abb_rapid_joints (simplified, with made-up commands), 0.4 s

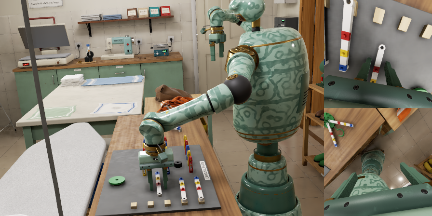R joints 132 45 -91 130 -92 113 -132, 298 -159 329, 0 0 -100, 0 -100 0, 110. L joints 109 111 -122 82 112 -84 -60, 195 692 25, -1 0 -100, 84 54 -1, 35. Torso joints 367. Base. Camera -384 1638 598, 48 -84 -27, -87 -48 -7
T_ROB_R: MoveAbsJ [131.7,45.3,-91.3,129.8,-91.9,113.0,-132.1], v10, fine, tool0;
T_ROB_R: g_MoveTo 110.0;
T_ROB_L: MoveAbsJ [108.8,111.5,-121.5,82.3,111.7,-84.3,-60.2], v10, fine, tool0;
T_ROB_L: g_MoveTo 35.0;
Set_torso [367.0];
Set_base [0.0,0.0,0.0];

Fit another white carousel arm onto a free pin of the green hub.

T_ROB_L: MoveAbsJ [108.6,111.6,-120.9,82.7,111.8,-84.8,-59.8], v10, fine, tool0;
T_ROB_L: g_MoveTo 0.0;
